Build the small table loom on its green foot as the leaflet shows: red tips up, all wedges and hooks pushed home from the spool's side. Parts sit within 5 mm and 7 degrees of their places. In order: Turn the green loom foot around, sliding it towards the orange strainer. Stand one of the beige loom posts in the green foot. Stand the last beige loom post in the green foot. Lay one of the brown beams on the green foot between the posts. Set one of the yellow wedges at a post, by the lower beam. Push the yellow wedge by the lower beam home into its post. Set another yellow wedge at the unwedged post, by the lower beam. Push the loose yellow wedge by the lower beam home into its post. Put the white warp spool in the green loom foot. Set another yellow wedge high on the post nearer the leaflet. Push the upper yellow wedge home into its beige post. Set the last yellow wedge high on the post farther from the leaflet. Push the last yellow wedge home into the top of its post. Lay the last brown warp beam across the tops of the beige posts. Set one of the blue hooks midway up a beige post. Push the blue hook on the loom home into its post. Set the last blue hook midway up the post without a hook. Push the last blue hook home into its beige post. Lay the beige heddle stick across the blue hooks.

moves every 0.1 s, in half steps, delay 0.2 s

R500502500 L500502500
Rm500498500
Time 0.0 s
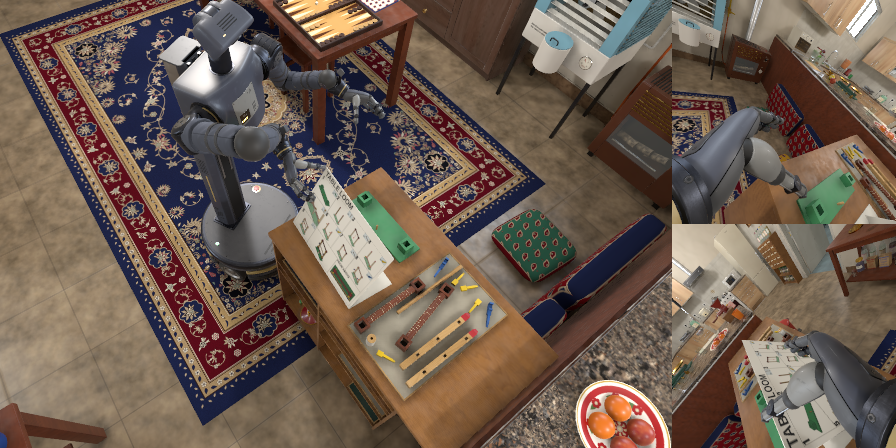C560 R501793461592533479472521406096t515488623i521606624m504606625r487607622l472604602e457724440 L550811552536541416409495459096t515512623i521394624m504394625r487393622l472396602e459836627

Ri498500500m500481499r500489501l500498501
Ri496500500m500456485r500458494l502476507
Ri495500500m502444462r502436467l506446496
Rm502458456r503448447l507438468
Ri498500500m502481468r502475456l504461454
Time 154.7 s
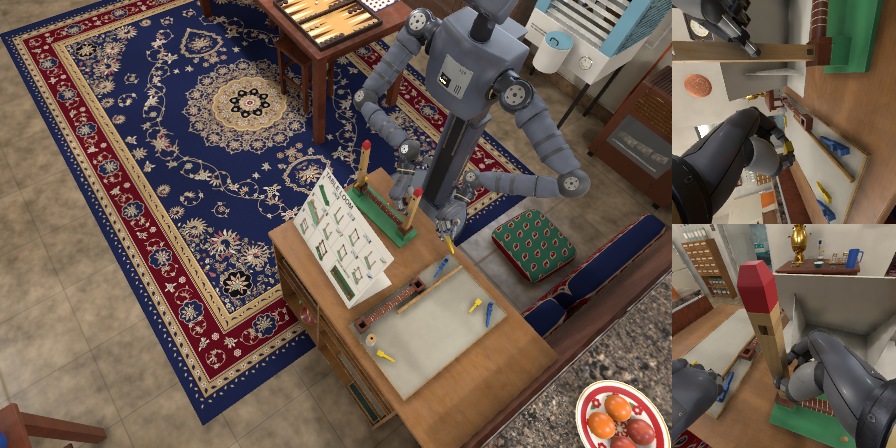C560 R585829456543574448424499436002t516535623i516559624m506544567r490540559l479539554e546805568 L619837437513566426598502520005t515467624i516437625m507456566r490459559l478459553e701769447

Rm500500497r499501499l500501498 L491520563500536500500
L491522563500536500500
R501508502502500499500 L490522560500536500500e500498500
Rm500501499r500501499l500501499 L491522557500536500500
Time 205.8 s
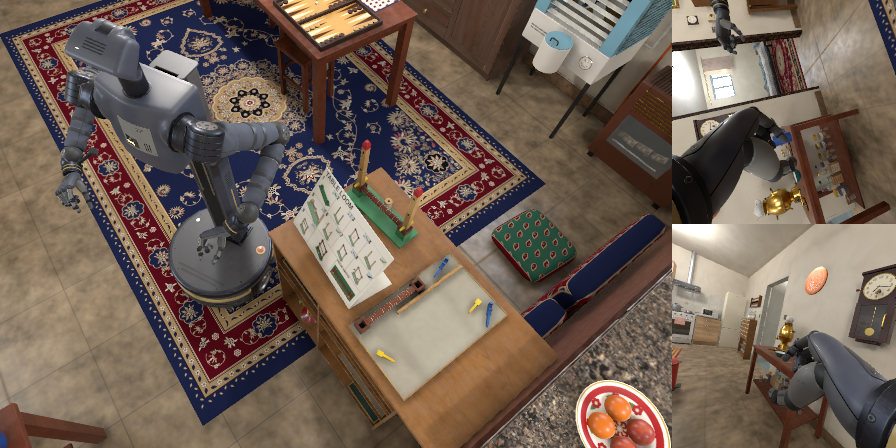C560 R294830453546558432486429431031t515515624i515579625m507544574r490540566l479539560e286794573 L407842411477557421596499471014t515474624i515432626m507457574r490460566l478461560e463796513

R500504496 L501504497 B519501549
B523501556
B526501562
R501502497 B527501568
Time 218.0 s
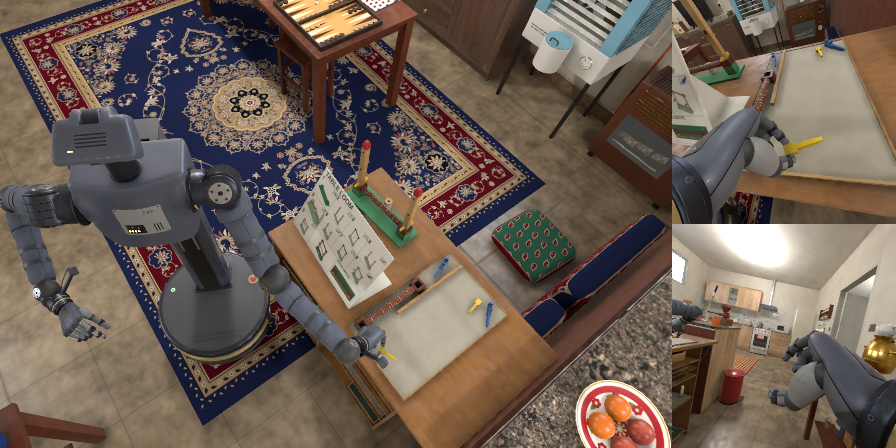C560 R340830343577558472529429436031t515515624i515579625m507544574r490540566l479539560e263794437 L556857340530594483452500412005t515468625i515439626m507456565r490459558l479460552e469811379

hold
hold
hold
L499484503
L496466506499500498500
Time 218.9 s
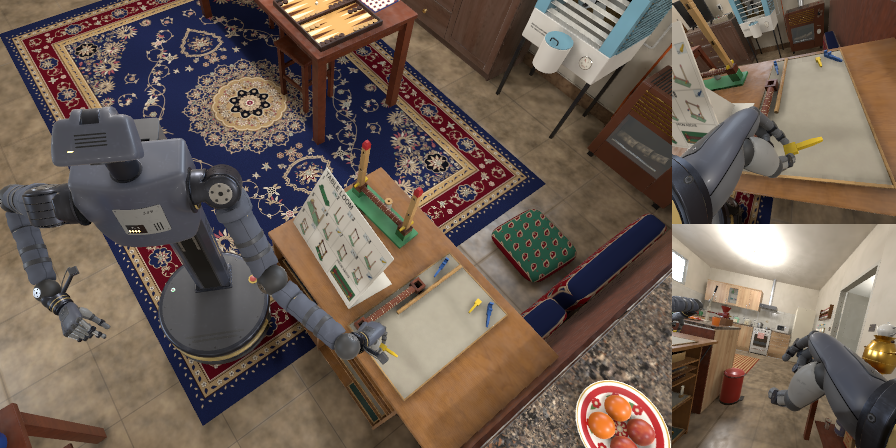C560 R341830343577558472529429435031t515515624i515579625m507544574r490540566l479539560e263794437 L555848340531593481450499413006t515468625i515439626m507456565r490459558l479459552e467813381

L471478493474520485500t501495498e488540576
L467480491474522485500t501494499e489532573
L466478487474522485500t501492498i502508497r499500499l500500499e492526574
L460476483474524485500t500493499i501507498m500500499e491520568
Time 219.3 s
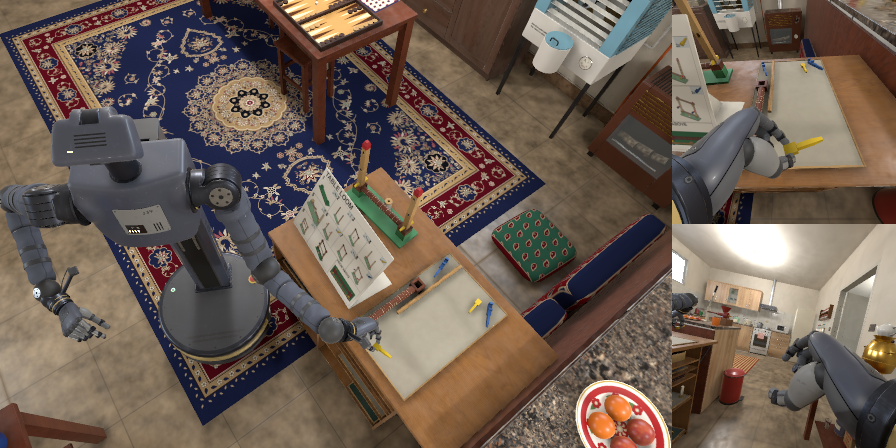C560 R340830343577558472529429436031t515515624i515579625m507544574r490540566l479539560e263794437 L549842339537584460439490422006t515468624i515439626m507456565r490458559l478459553e461822394

L459474481476526487500t500493498i501506498e483518556
L459472481476526487500t500494498e491512557
L456472480477526488500m500500501e504508562
L453472477477526488500l501500501e500506555
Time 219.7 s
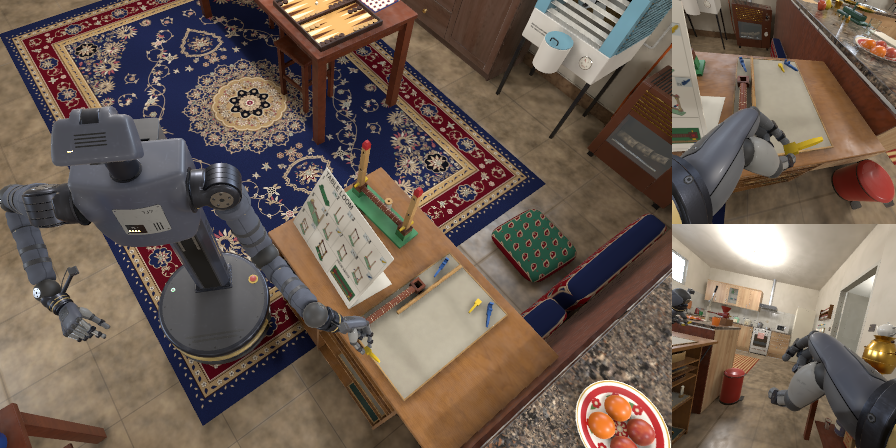C560 R341830344577558472529429436031t515515624i515579625m507544574r490540566l479539560e263794437 L541835335536570439424484437006t515468625i516440625m507456565r490458558l478459552e458827408

L452470476477528488500t501492498i501508498l501500500
L450468476480530489500t501494499i501506499
L447468475480530489500
L446466474480530489500l500500501
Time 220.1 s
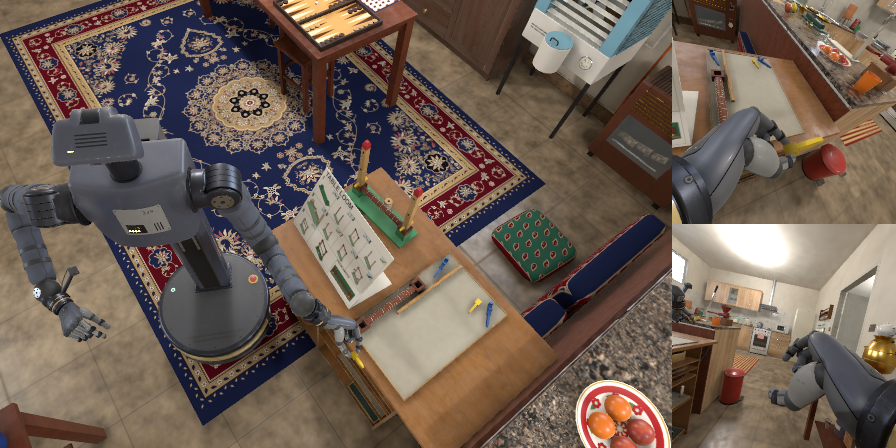C560 R341830344577558472529429436031t515515624i515579625m507544574r490540566l479539560e263794437 L530828329528555421412483457006t515468624i516440625m507456566r490458558l478459553e456829421

L444466473482532490500r500500501e509494535
L444466473484532490500e519492533
L441464472484532490500t501493498i501507497l501500500e522490530
L439462472484532490500t500494499i500506498r500500499e526490523
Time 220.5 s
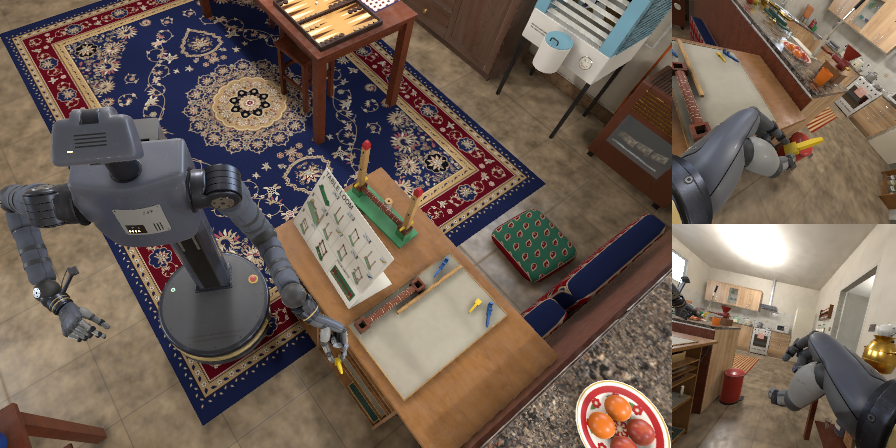C560 R340830344577558472529429436031t515515624i515579625m507544574r490540566l479539560e263794437 L517819323512541409403485481006t515468624i516439626m507456566r490458558l478459553e456829429

L437462471487534491500e533488520
L434460470489534490500t501493498i501507498e540484515
L430458472491534489500i501507498e544482511
L429458473491534489500t501494498i501506498e550480504
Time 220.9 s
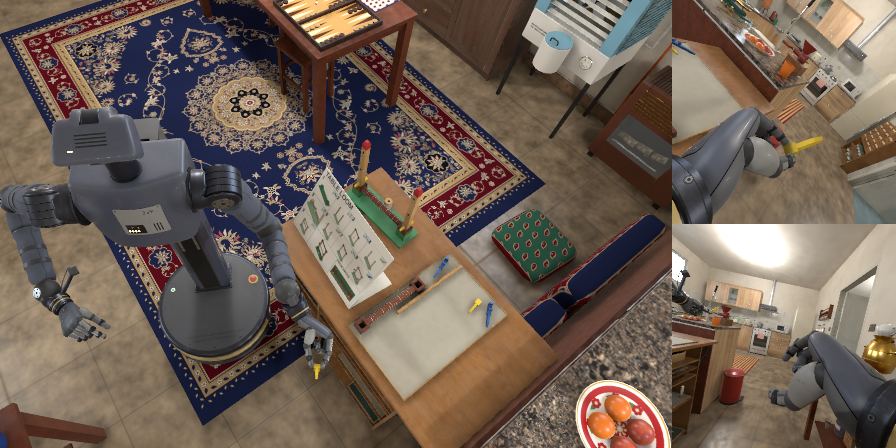C560 R340830344577558472529429436031t515515624i515579625m507544574r490540566l479539560e263794437 L502810316491530405401493507006t515468625i515439626m507455566r490458558l478459553e460827434

L425456475492534488500t501493498i501507498
L421454476494534487500t500492498i501509498m500500499l500500499
L418454478498534486500t500493498i501507498
L414454479502534484500t500492498i501508498r500499499e566466470
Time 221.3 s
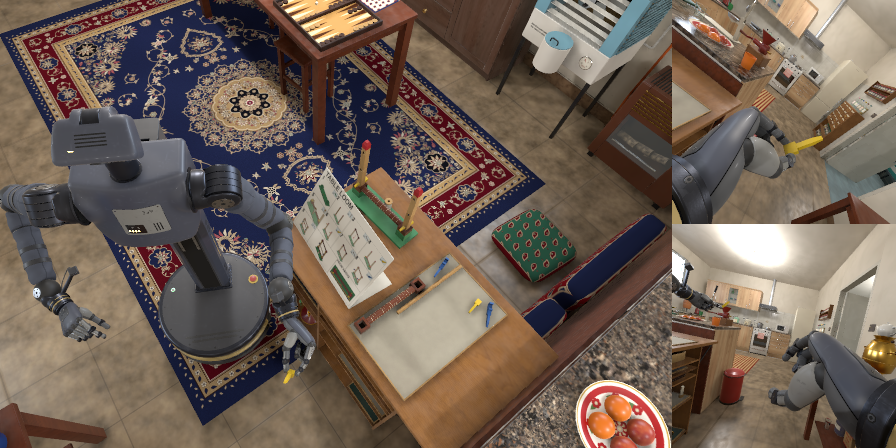C560 R341830344577558472529429436031t515515624i515579625m507544574r490540566l479539560e263794437 L485800310470526408405503532006t515468624i516440625m507455566r490458558l479459553e470823435

L411452483504532485500t501490498i502510497m500500498r500499498l500499499e563464459
L411454487506528484500t501489497i502511496e555468447
L408454491508526483500t501488496i502512496
L405454494512524483500t502487496
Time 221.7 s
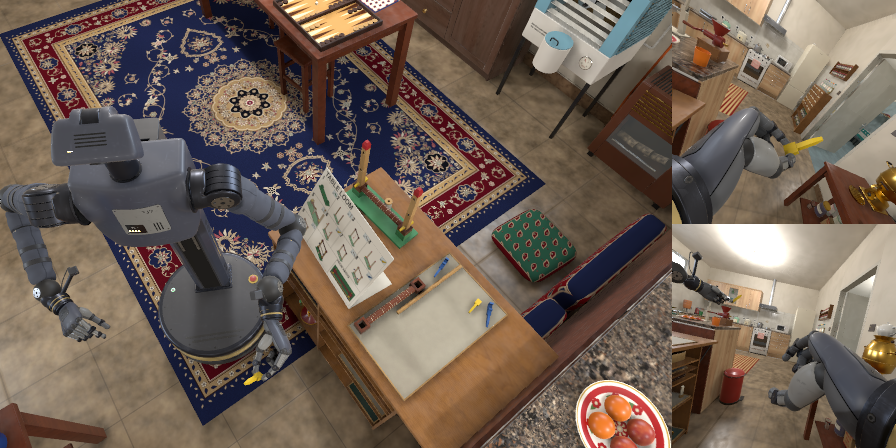C560 R341830344577558472529429436031t515515624i515579625m507544574r490540566l479539560e263794437 L465789306451531419417512555006t515468624i516440626m507455564r490457557l478459552e482817429

L405456499516520482500i502512496
L405460503520516480500t501487496
L406462505526510480500
L407466509528506479500
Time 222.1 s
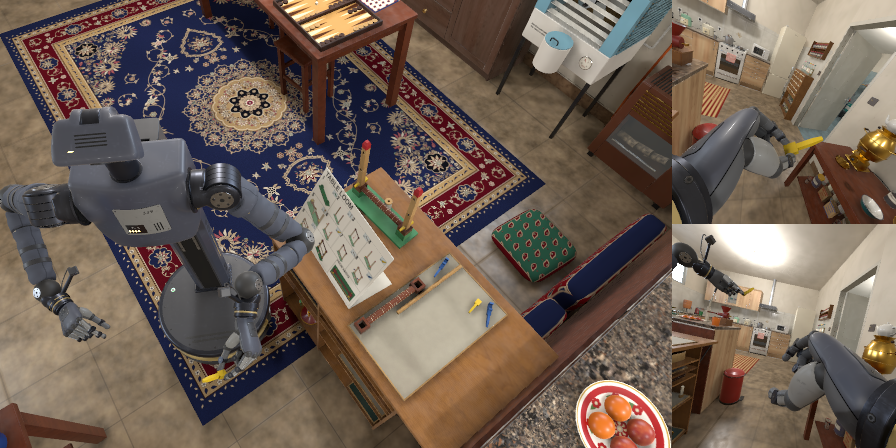C560 R341830344577558472529429436031t515515624i515579625m507544574r490540566l479539560e263794437 L444779305443545431430517569005t516468624i516440625m507455563r490457556l478458551e488812411

L416474514530504480500
L428482515530500480500
L446490516529496481500e451444395
L458496514526496484500e474432417
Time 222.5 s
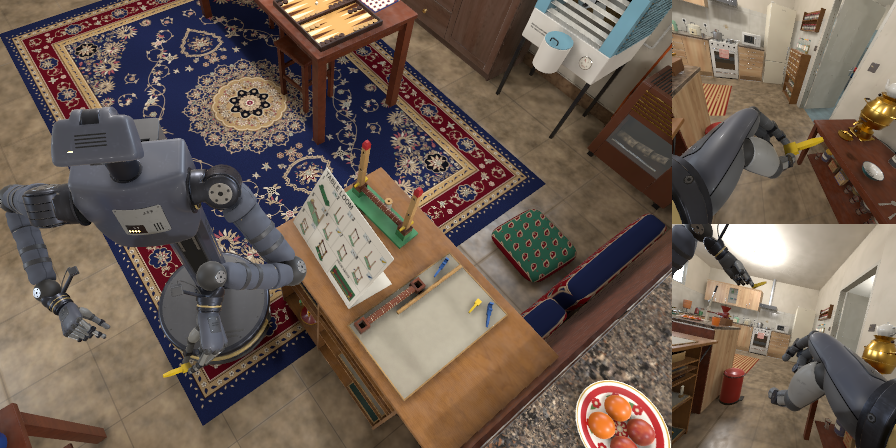C560 R340830343577558472529429435031t515515624i515579625m507544574r490540566l479539560e263794437 L424772308448566446436512576005t515468624i516440626m507455563r490457556l478458551e481805382

L465500514525496487500e526382431
L468502517526496484500e555332438
L475506518528494483500e541324451
L479514521526494484500e513360466
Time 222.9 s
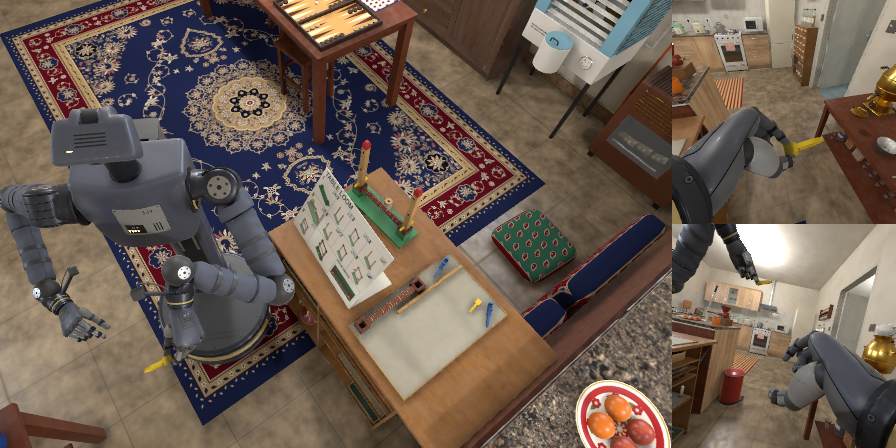C560 R340830343577558472529429435031t515515624i515579625m507544574r490540566l479539560e264794437 L413771312459581459435506576005t515468624i516440626m507455563r490457556l478458551e477788363

L479516521520494487500e493404475
L488510512e490448487
L497504503504500498500t502489497i501510496
Lt501493498i500507498
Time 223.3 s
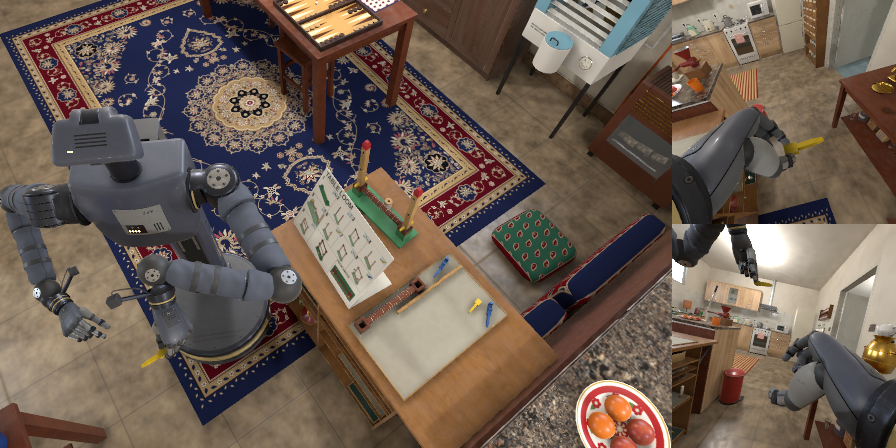C560 R340830344577558472529429436031t515515624i515579625m507544574r490540566l479539560e263794437 L409774317471592472432501573005t515468624i516440626m507455563r490457556l478458551e481758354

Lt501495499i500505499m500500501r500500501
Lm499500502l501501501 B499500500
Li501506498r500501502 B490500499
Ll501501501 B476500498
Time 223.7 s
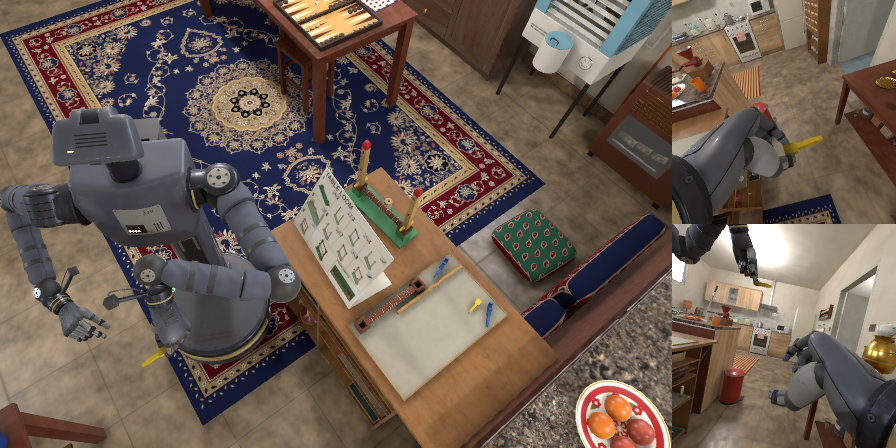C560 R341830344577558472529429436031t515515624i515579625m507544574r490540566l479539560e263794437 L409774317472592474432500573006t516468624i515439626m507455563r490457556l478458551e481756354

L500498509 B461500498
B451500497
B447500496
B448500496
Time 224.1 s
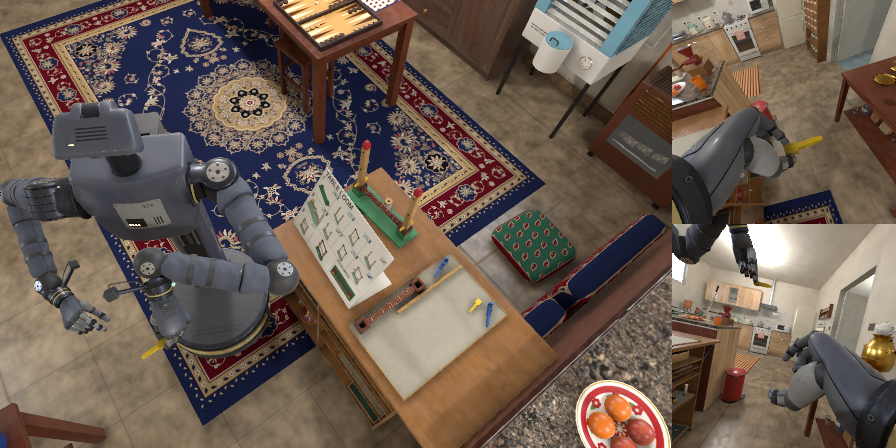C560 R339831352577558472529430435031t515515624i515579625m507544574r490540566l479539560e262794447 L407775325472592475432500574006t516469624i516439625m506456565r490458558l479459552e479756363

B455500497
B467500498
B482500499
B493500496
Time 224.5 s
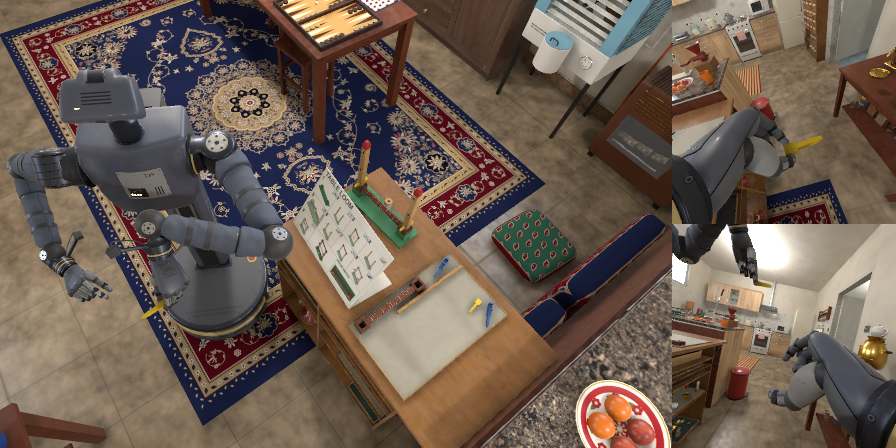C560 R334830376576557470528429435031t515515624i515579625m507544574r490540566l479539560e258794470 L402774349472592474433501574006t516469624i516440625m506456565r490458558l479459553e475756384

B495500487
B490500473
L497500503 B482501459
R496500511 L494496511 B476501447
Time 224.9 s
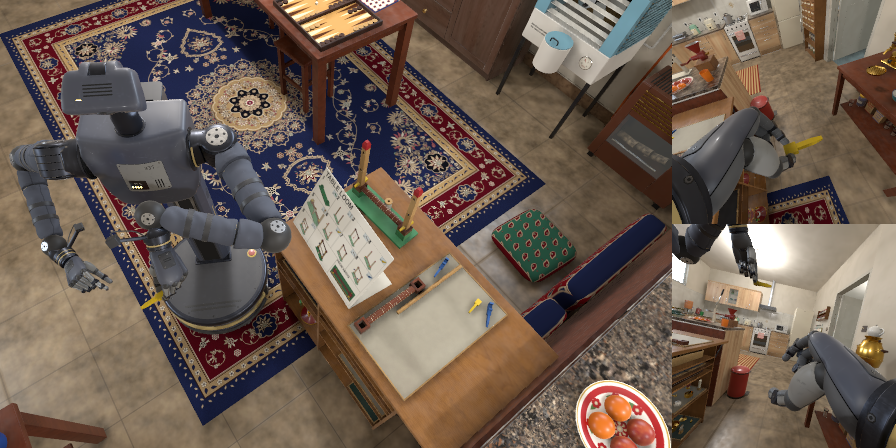C560 R332830382576558469527429435031t515515624i515579625m507544574r490540566l479539560e258794478 L399774353471592475434500576006t516469624i516440625m506456565r490458558l479459553e472756388

B472502439
L499502503 B470502433
R501502497 B469502430
B468502429
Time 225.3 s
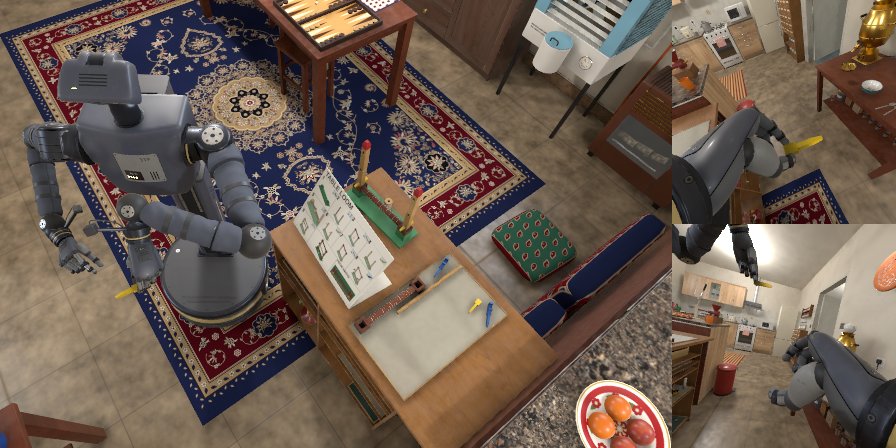C560 R318830399570558458517429431031t515515624i515579625m507544574r490540566l479539560e260794505 L380774361468592479447500585006t516469624i516440625m506456565r490458558l479459553e458756383

R501502502 B469502430
B471502435
B475502443
B479501454
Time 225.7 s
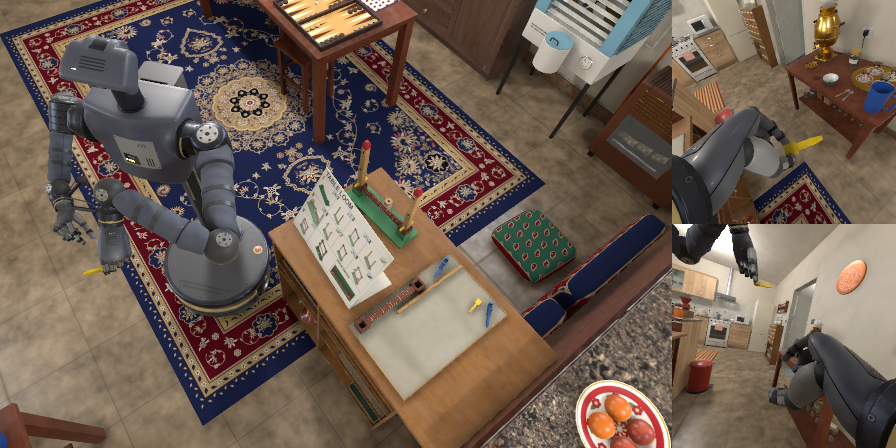C560 R304830426559558444501429429031t515515624i515579625m507544574r490540566l479539560e270794542 L356774375464592487467500594006t516469624i516440625m506456565r490458558l479459553e437756380

B485501467
R502502495 B491501480
L503502497 B496500491
R500504496 B495500494
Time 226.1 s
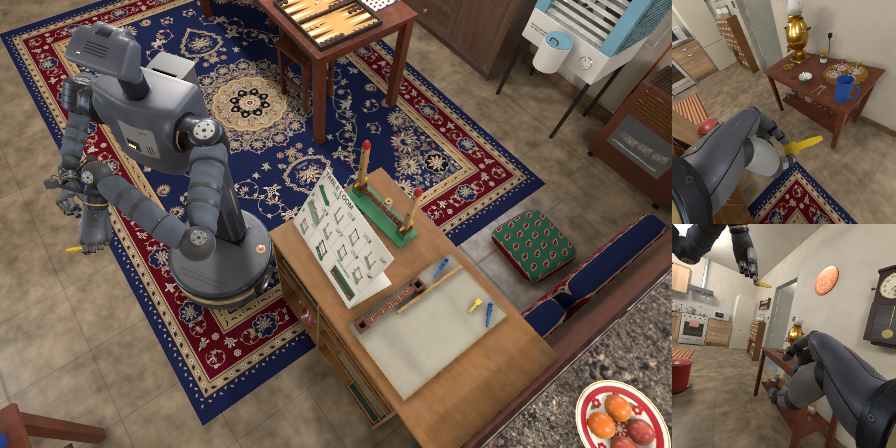C560 R298830446550557435491429430031t515515624i515579625m507544574r490540566l479539560e282794566 L342774388462592492481500598006t516469624i516440625m506456565r490458558l479459553e423756381

B490501487
L501502502t500494498m500500501l500500501 B482501477
B475501469
B468501462
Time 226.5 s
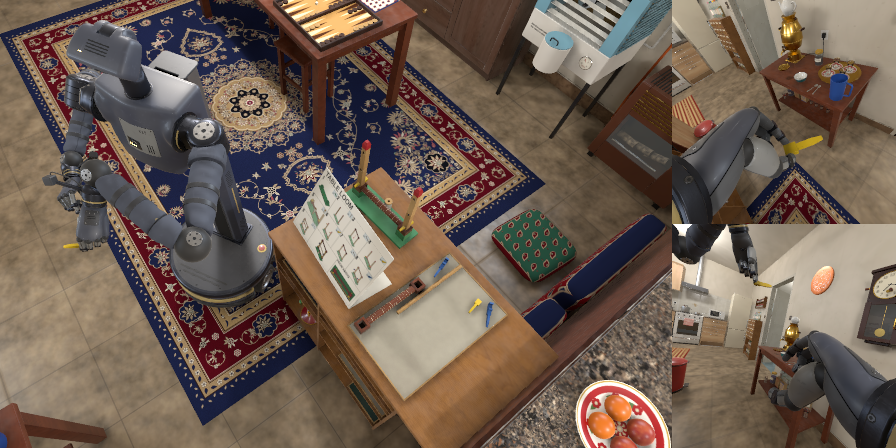C560 R297831450548558434488430430031t515515624i515579625m507544574r490540566l479539560e285794572 L339774390462592494484500599006t516469624i516440625m506456565r490458558l479459553e420756382

L501500506 B462502454
R501500502 L501502502 B456502447
B452503441
B448503435
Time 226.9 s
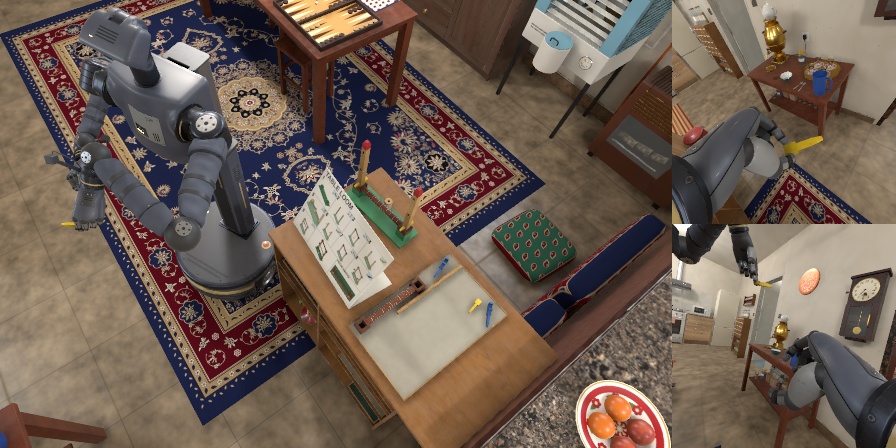C560 R298830473540558429480429432031t515515624i515579625m507544574r490540566l479539560e301794594 L332774409462592499496500600006t515468624i516439625m506456566r490458558l478460553e411756389

R502502504 L502500504 B444504430
B440504427
B438505424
B437505422
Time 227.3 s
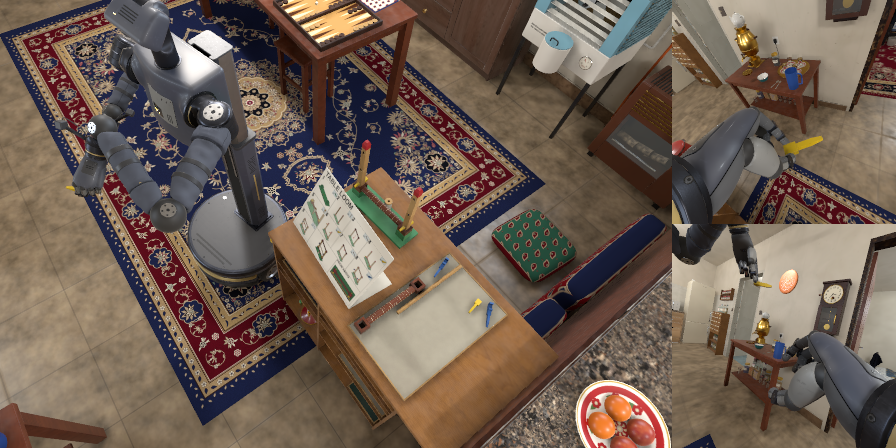C560 R305830509525558422467429437031t515515624i515579625m507544574r490540566l479539560e332794627 L325774439462592506516500599006t515468624i516439625m506456566r490458558l478460553e399756405

B436505422
B436505423
B438505423
B440505425
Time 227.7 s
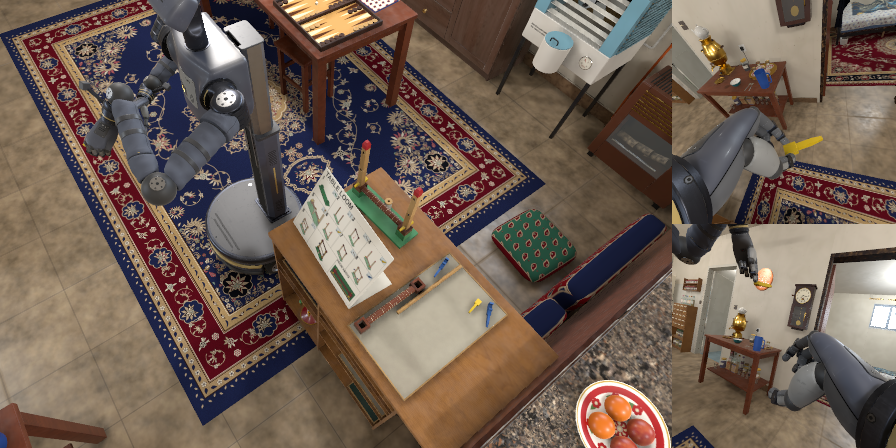C560 R323830551505558418453429447031t515515624i515579625m507544574r490540566l479539560e378794659 L326774478465592515540500592006t515468624i516439625m506456566r490458558l478460553e389756426

B442505429
B445504434
B450504439
B455503444
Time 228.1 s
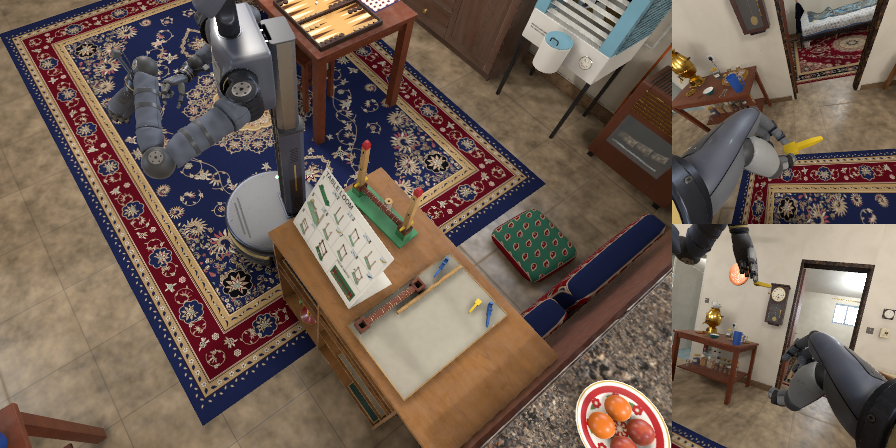C560 R350830586485557419442429460031t515515624i515579625m507544574r490540566l479539560e429794677 L336774514469592523560500580006t515468624i516439625m506456566r490458558l478460553e384756449

B460503452
B465502461
L498504496 B471502469
R498502496 B478501477
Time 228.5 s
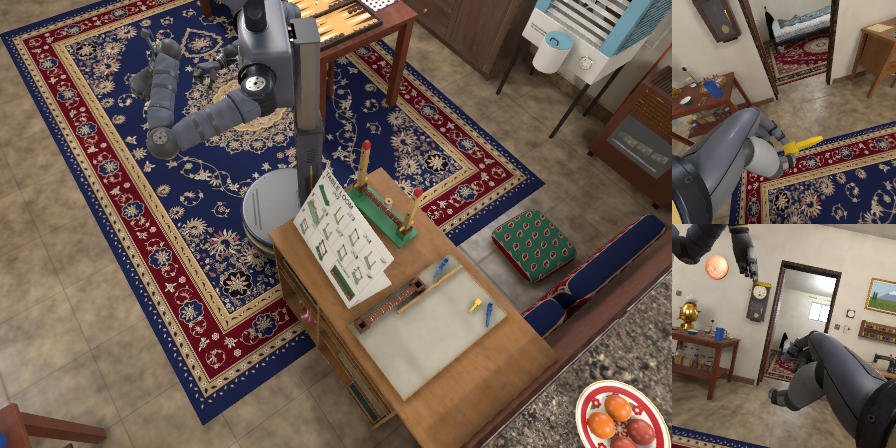C560 R376830607471557424435429472031t515515624i515579625m507544574r490540566l479539560e470794683 L349774540474592528574500567006t515468624i516439625m506456566r490458558l478460553e384756467

B486501486
R494504496 L496504495 B493501494
hold
B500501500
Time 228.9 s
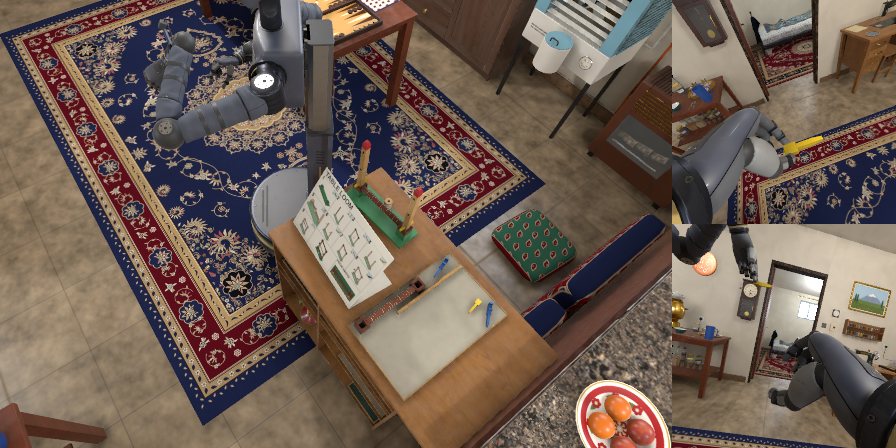C560 R390830615464557426433429477031t515515624i515579625m507544574r490540566l479539560e489794683 L357774550476592530579501561006t515468624i516439625m506456566r490458558l478460553e387756475

Lt499494499 B499501501
B498501503
B497501505
L500502500 B496501508
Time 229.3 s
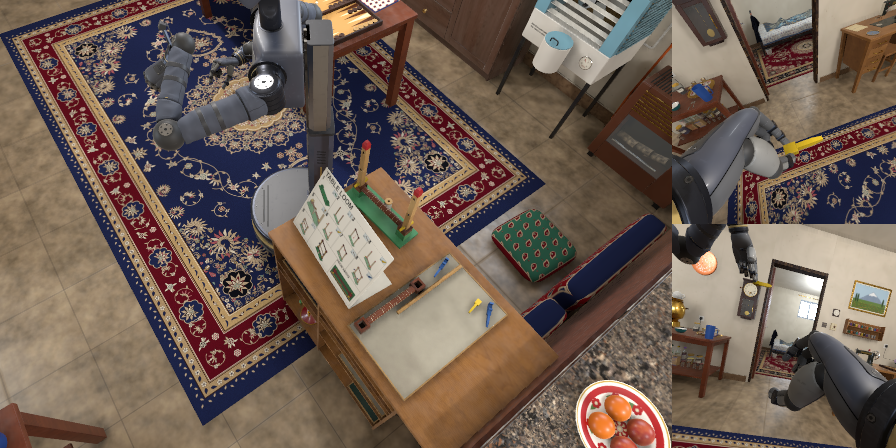C560 R389830615465558426433429477031t515515624i515579625m507544574r490540566l479539560e490794683 L357774549477592530579500561006t515468624i516439625m506456566r490458558l478460553e388756474

B496501511
B495501513
B495501513
B494501515
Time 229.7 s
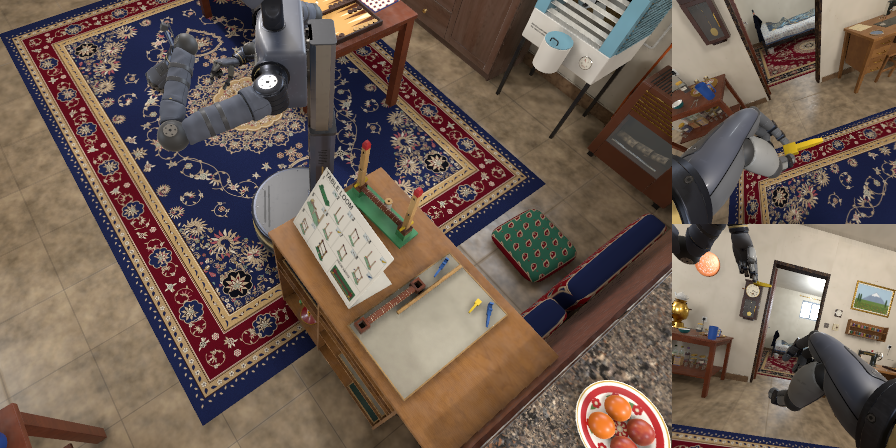C560 R390830613467558425434429475031t515515624i515579625m507544574r490540566l479539560e489794684 L359774547476592530578500563006t514468624i516439625m506456566r490458558l478460553e391756473

B494501516
B493501517
B493501517
B492501518
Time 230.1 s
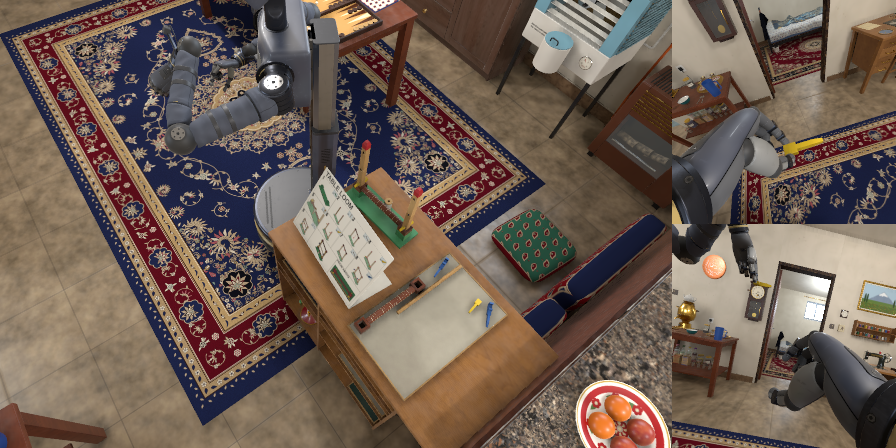C560 R391830610470558424435429473031t515515624i515579625m507544574r490540566l479539560e487794685 L363774543475592529575500566006t514468624i516439625m506456566r490458558l478460553e398756470

B492501519
L502502499 B492501521
Lt502494498 B492501521
B492501520
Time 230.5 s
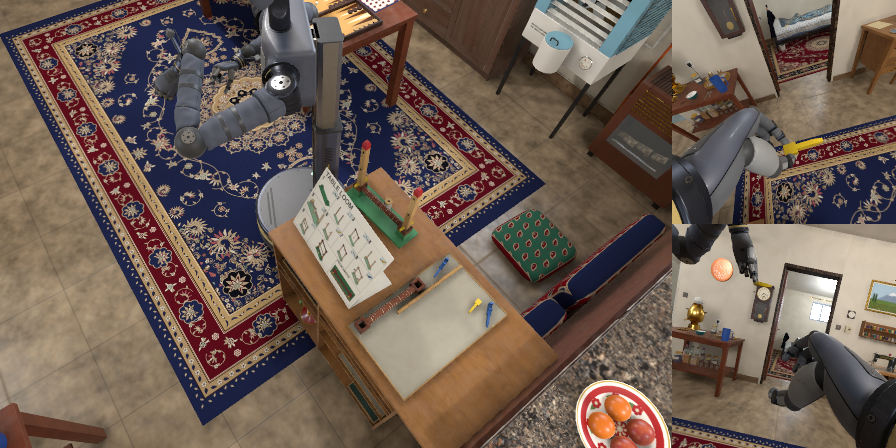C560 R392830606473558423436429470031t515515624i515579625m507544574r490540566l479539560e484794685 L367774538473592528572500569006t514468624i516439625m506456566r490458558l478460553e406756466

B492501519
B493501519
B493501518
B493501517
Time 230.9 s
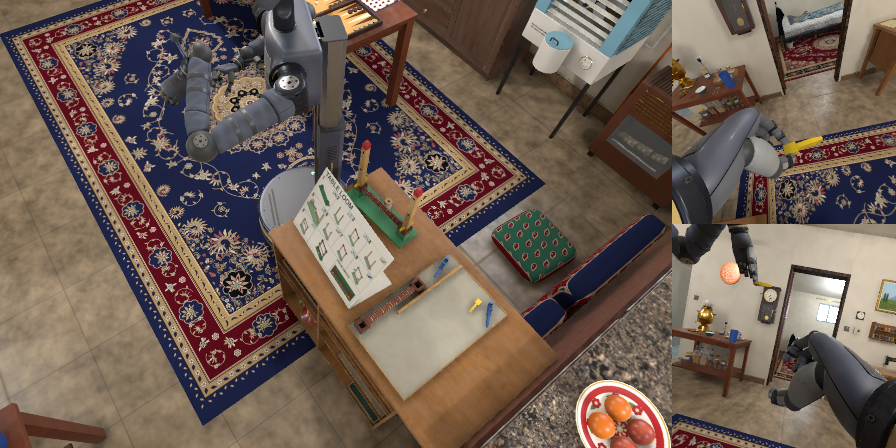C560 R394830602477558421438429466031t515515624i515579625m507544574r490540566l479539560e482794686 L373774532472592526568500573006t515468624i516439625m506456566r490458558l478460553e415756463

B493501516
B494501515
B494501513
B495501511
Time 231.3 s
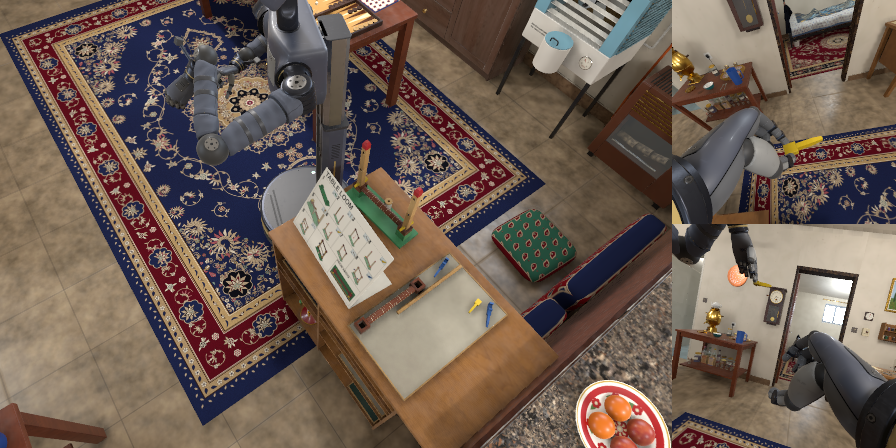C560 R395830599481558420440429463031t515515624i515579625m507544574r490540566l479539560e479794687 L378774528471592525565500576006t515468624i516439625m506456566r490458558l478460553e423756461

B496501510
B496501508
B497501506
B498501504
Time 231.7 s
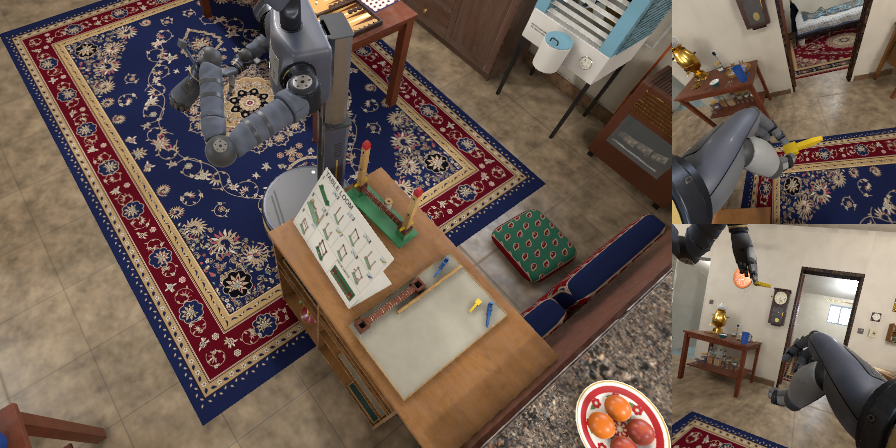C560 R397830596484558420441429461031t515515624i515579625m507544574r490540566l479539560e477794687 L381774525470592524562500579006t515468624i516439625m506456566r490458558l478460553e429756459

B499501501
hold
hold
B500500500
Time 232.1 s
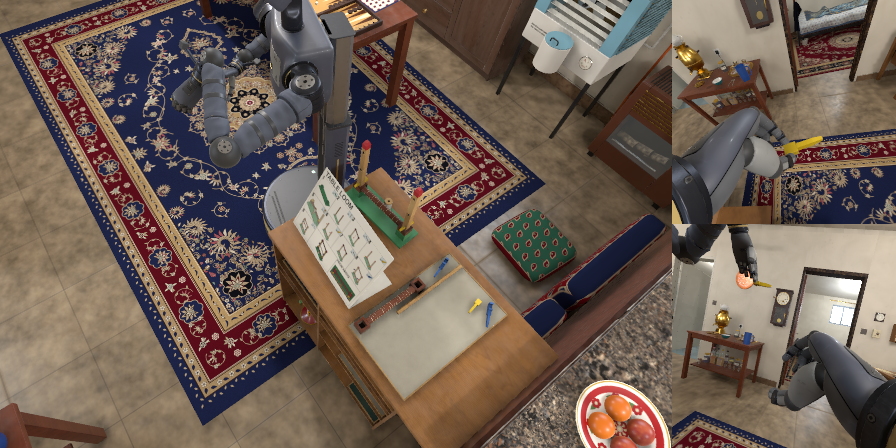C560 R397830595485558420442429460031t515515624i515579625m507544574r490540566l479539560e476794687 L383774523469592523561500580006t515468624i516439625m506456566r490458558l478460553e432756459

hold
hold
hold
hold
Lt500495499
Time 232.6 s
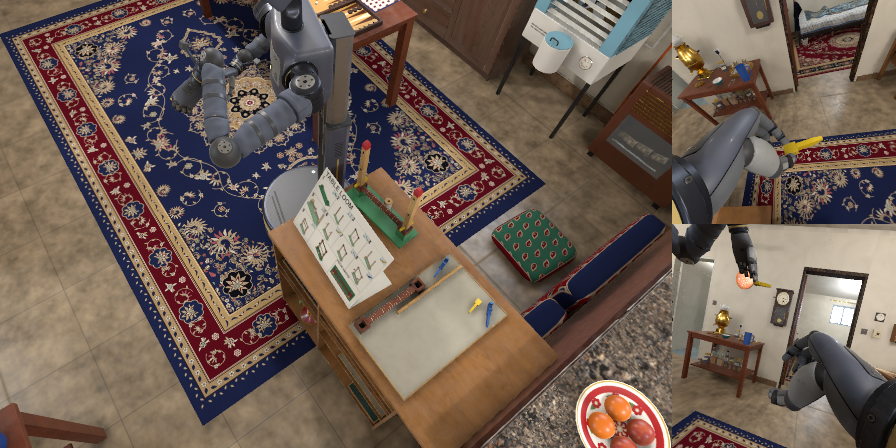C560 R397830595485558420442429460031t515515624i515579625m507544574r490540566l479539560e476794687 L383774523469592523561500580006t515468624i516439625m506456566r490458558l478460553e432756458

hold
hold
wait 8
B500500504
B500500509
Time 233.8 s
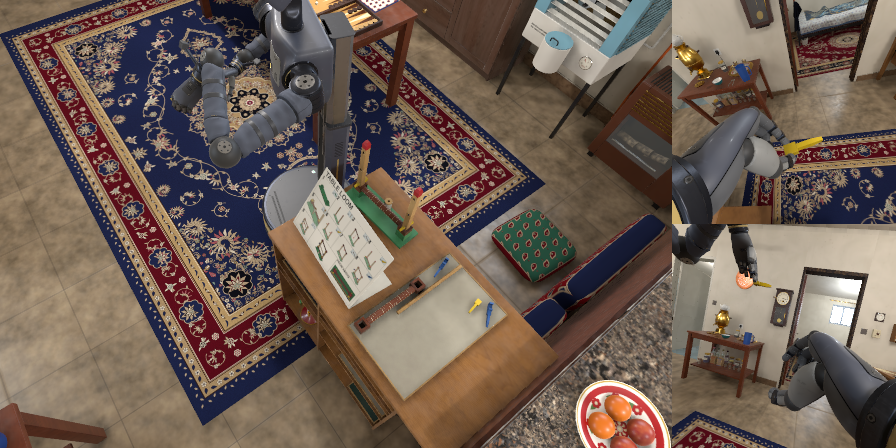C560 R397830595485558420442429460031t515515624i515579625m507544574r490540566l479539560e476794687 L383774523469592523561500580006t515469624i516439625m506456566r490458558l478460553e432756459

B500500512
B500500511
B500500507
hold
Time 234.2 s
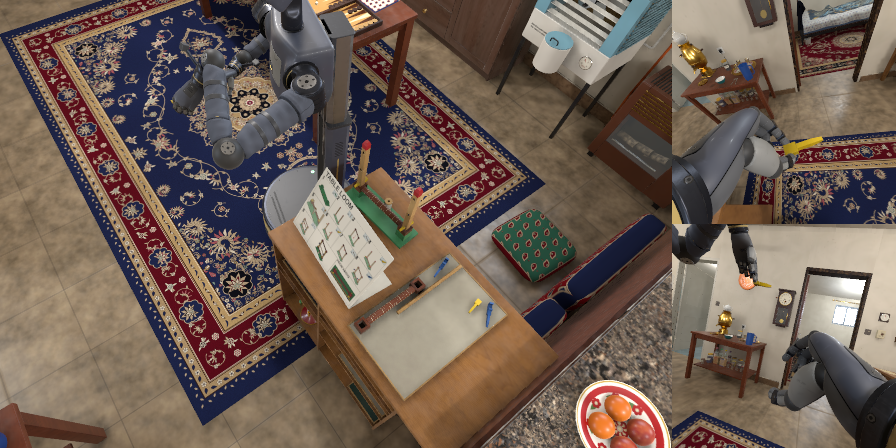C560 R396830593487558419443429459031t515515624i515579625m507544574r490540566l479539560e473794687 L384774521469592522559500581006t515469624i516439625m506456566r490458558l478460553e434756457

hold
hold
hold
hold
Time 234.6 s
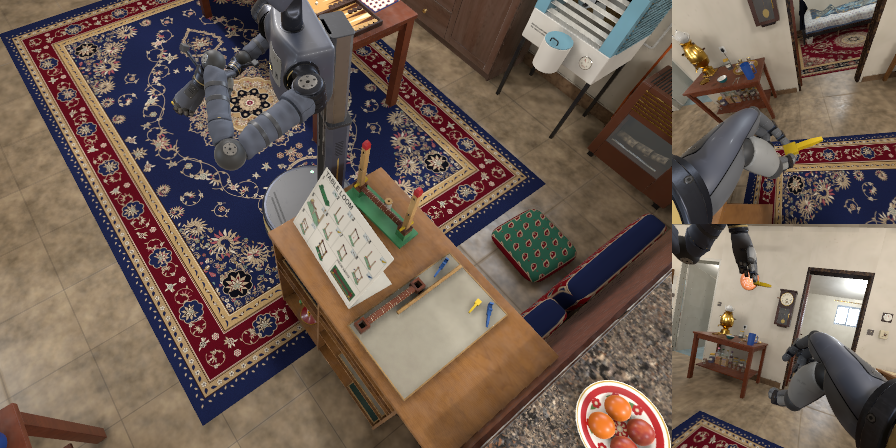C560 R396830592488558419443429458031t515515624i515579625m507544574r490540566l479539560e472794687 L385774520469592522558500582006t515469624i516439625m506456566r490458558l478460553e436756457

hold
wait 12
B505500500
B518500500
B533500499
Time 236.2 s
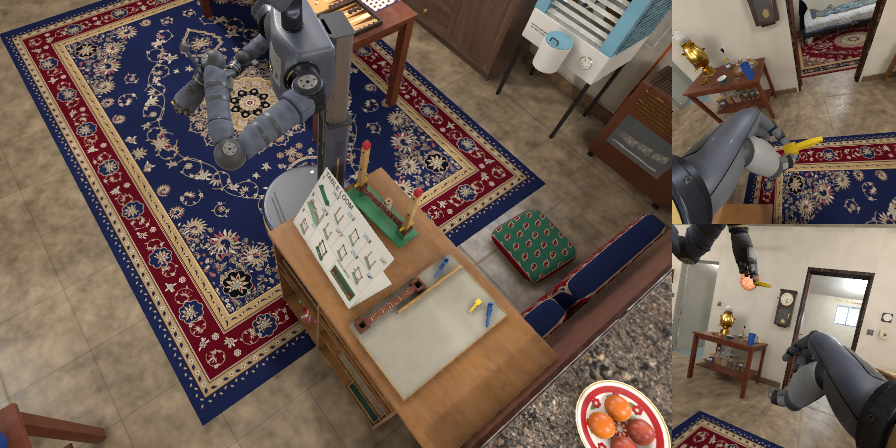C560 R396830592488558419443429458031t515515624i515579625m507544574r490540566l479539560e472794687 L385774520469592522558500582006t515469624i516439625m506456566r490458558l478460553e436756457

B542500496
B540499495
B529499496
B513500499
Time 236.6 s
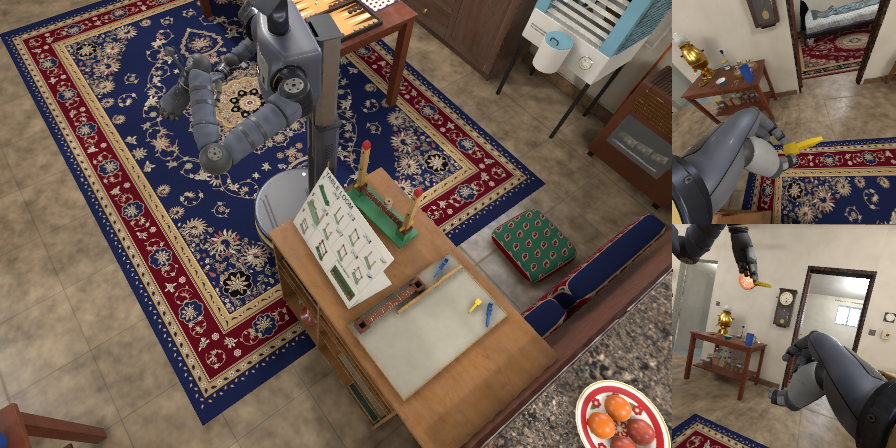C560 R382830586488558419443429458031t515515624i515579625m507544574r490540566l479539560e460794682 L371774513468592522557500582006t515469624i516439625m506456566r490458558l478460553e425756452

B502500509
B498500525
R504500498 L505500498 B499500544
B500500557
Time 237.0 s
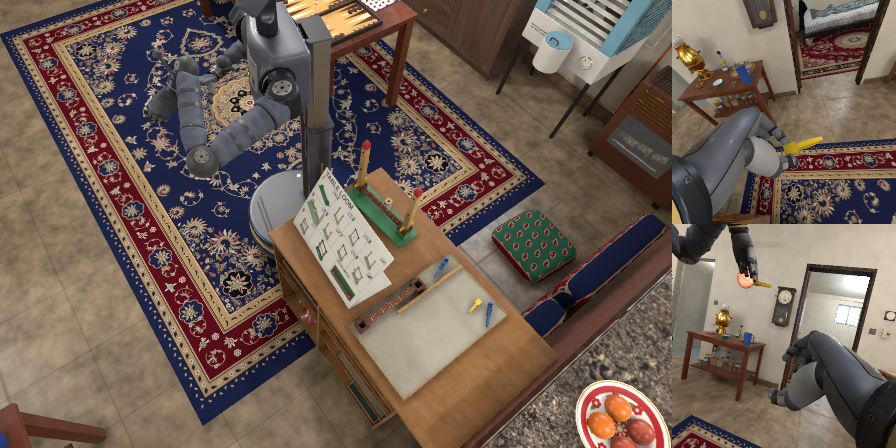C560 R378830584489557419443429458031t515515624i515579625m507544574r490540566l479539560e453794679 L367774512468592522557500582006t515469624i516439625m506456566r490458558l478460553e417756449

B500500564
L501502497 B500500567
R505500502 B500500566
B500500561
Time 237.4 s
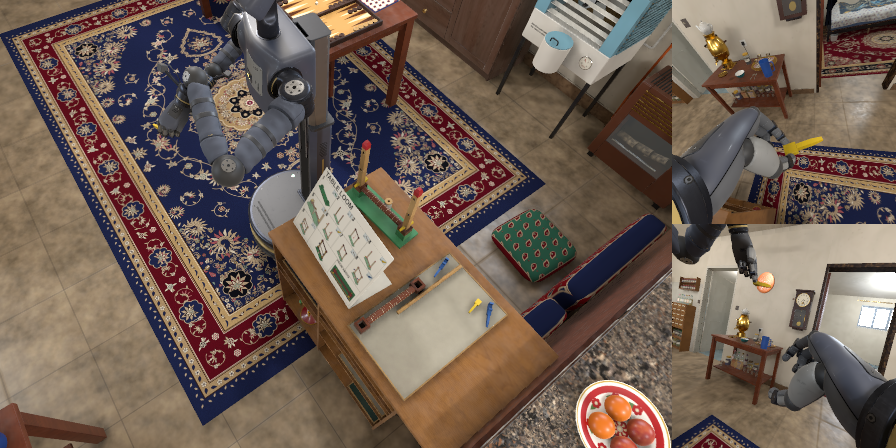C560 R375831566503558418452430448031t515515624i515579625m507544574r490540566l479539560e436794675 L377775493465592516542500591006t515469624i516439625m506456566r490458558l478460553e437756442

B499500551
B499500538
B500500522
L500502504 B499500508
